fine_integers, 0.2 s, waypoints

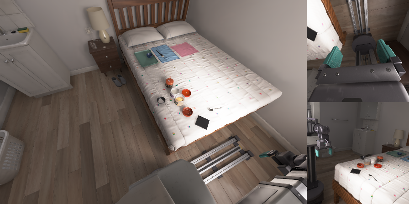R 518 10 266, 0 0 -100, 0 -100 0, 94. Base. Camera -19 234 846, 22 50 -84, 92 -40 0
51843,1035,26620,-31414,-4,-49,9400,0,0,0

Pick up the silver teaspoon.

51967,1041,26547,-31413,-4,-8,9400,4084,1,-1
